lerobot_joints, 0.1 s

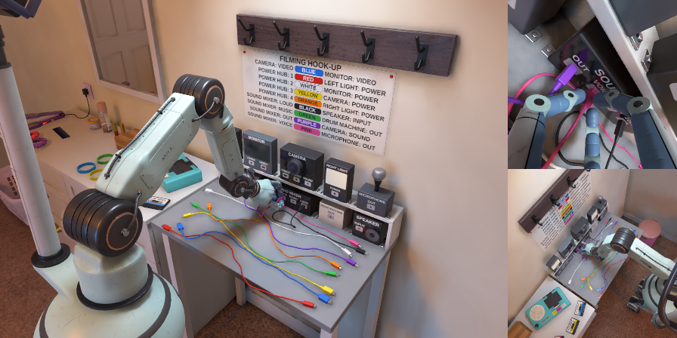R joints -7 54 108 20 -39 54, 645 29 53, 78 -11 -61, 17 -91 38, 16, tips 0 -19 146, 9 5 143, -17 10 147. Torso joints 319. Base. Camera -289 -666 863, 65 56 -51, 64 -77 -4
{"j1.pos": -7.0, "j2.pos": 53.9, "j3.pos": 107.6, "j4.pos": 19.9, "j5.pos": -38.8, "j6.pos": 54.5, "grip.pos": 11, "thumb_x.pos": 0.0, "thumb_y.pos": -18.7, "thumb_z.pos": 145.9, "index_x.pos": 8.6, "index_y.pos": 5.0, "index_z.pos": 142.5, "middle_x.pos": -17.1, "middle_y.pos": 9.8, "middle_z.pos": 146.6, "t1.pos": 318.5, "forward.pos": 0.0, "left.pos": 0.0, "turn_left.pos": 0.0}

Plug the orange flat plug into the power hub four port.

{"j1.pos": -7.0, "j2.pos": 51.5, "j3.pos": 111.2, "j4.pos": 17.8, "j5.pos": -39.6, "j6.pos": 55.5, "grip.pos": 17, "thumb_x.pos": 0.0, "thumb_y.pos": -20.7, "thumb_z.pos": 145.9, "index_x.pos": 17.0, "index_y.pos": 9.5, "index_z.pos": 146.0, "middle_x.pos": -18.2, "middle_y.pos": 10.3, "middle_z.pos": 146.7, "t1.pos": 318.5, "forward.pos": 0.1, "left.pos": 0.0, "turn_left.pos": 0.0}
